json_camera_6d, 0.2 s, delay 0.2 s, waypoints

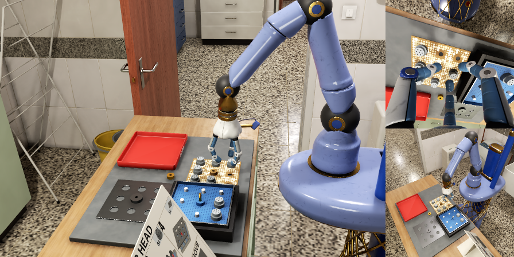R 115 96 1340, 4 88 47, -44 44 -79, 40, tips 0 -27 146, 24 14 147, -24 14 147. Base. Camera 841, -5 -88 -48
{"arm": {"position": [0.115, 0.096, 1.340], "rotation": [0.899, 0.173, -0.403, -0.437, 0.437, -0.786], "gripper": 0.040, "thumb": [0.000, -0.027, 0.146], "index": [0.024, 0.014, 0.147], "middle": [-0.024, 0.014, 0.147]}, "base": [0.000, 0.000, 0.000]}

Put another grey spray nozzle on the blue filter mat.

{"arm": {"position": [0.134, 0.080, 1.421], "rotation": [0.898, 0.181, -0.400, -0.438, 0.445, -0.781], "gripper": 0.040, "thumb": [0.000, -0.027, 0.146], "index": [0.024, 0.014, 0.147], "middle": [-0.024, 0.014, 0.147]}, "base": [0.000, 0.000, 0.000]}
